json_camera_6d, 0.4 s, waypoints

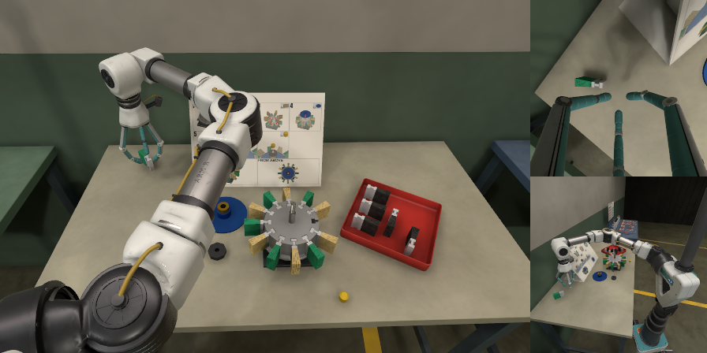R -372 -63 994, -5 66 75, 28 73 -62, 33, tips 0 -23 200, 20 12 200, -20 11 199. Base. Camera 752, 1 -72 -69
{"arm": {"position": [-0.372, -0.063, 0.994], "rotation": [0.959, -0.175, 0.225, 0.280, 0.729, -0.625], "gripper": 0.033, "thumb": [0.000, -0.023, 0.200], "index": [0.020, 0.012, 0.200], "middle": [-0.020, 0.011, 0.199]}, "base": [0.000, 0.000, 0.000]}

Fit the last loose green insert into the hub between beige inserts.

{"arm": {"position": [-0.424, -0.112, 1.067], "rotation": [0.758, -0.447, 0.474, 0.643, 0.635, -0.429], "gripper": 0.034, "thumb": [0.000, -0.024, 0.199], "index": [0.021, 0.012, 0.200], "middle": [-0.021, 0.012, 0.199]}, "base": [0.000, 0.000, 0.000]}
